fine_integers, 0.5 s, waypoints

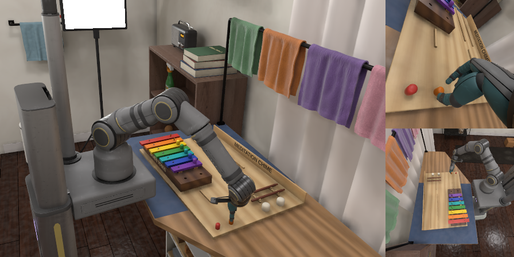R 369 -283 48, 0 0 -100, 59 81 0, 14, tips 13 21 104, 13 58 105, 6 37 62. Base. Camera -250 -1035 838, 46 77 -44, 87 -49 4
36914,-28298,4770,-9719,-29828,35,1372,1302,2093,10406,1291,5791,10517,558,3659,6189,0,0,0

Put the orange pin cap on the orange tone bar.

36905,-28317,2931,-9719,-29822,71,1372,1317,2120,10409,1288,5691,10512,554,3598,6158,-4,3,2
